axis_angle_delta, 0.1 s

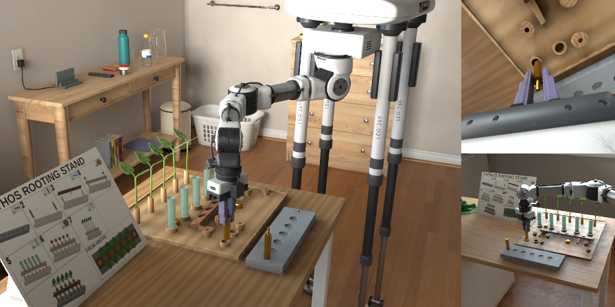R 891 -11 87, 1 0 -100, -98 19 -1, 16. Base. Camera 2021 689 775, -80 -49 -35, -53 85 2

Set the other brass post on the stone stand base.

position: -3.1 1.1 1.6; rotation: 0.00 0.00 1.00 14.0; gripper: 0.0
base: 0.0 0.0 0.0
